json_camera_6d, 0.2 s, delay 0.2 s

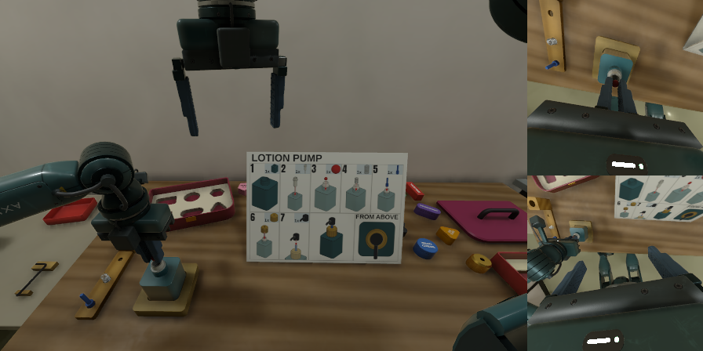R -41 -79 306, 0 82 57, 97 -15 21, 110. L -222 160 417, 1 82 57, 100 -1 -1, 12. Base. Head -15 34. Camera 511, 0 -82 -57
{"right": {"position": [-0.041, -0.079, 0.306], "rotation": [-0.257, -0.547, 0.796, 0.966, -0.146, 0.211], "gripper": 0.110}, "left": {"position": [-0.222, 0.160, 0.417], "rotation": [0.007, -0.567, 0.824, 1.000, -0.006, -0.013], "gripper": 0.012}, "base": [0.000, 0.000, 0.000], "head": [-0.260, 0.602]}

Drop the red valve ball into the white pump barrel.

{"right": {"position": [-0.041, -0.079, 0.306], "rotation": [-0.257, -0.547, 0.797, 0.967, -0.146, 0.211], "gripper": 0.110}, "left": {"position": [-0.223, 0.166, 0.420], "rotation": [0.007, -0.567, 0.824, 1.000, -0.007, -0.014], "gripper": 0.010}, "base": [0.000, 0.000, 0.000], "head": [-0.260, 0.602]}
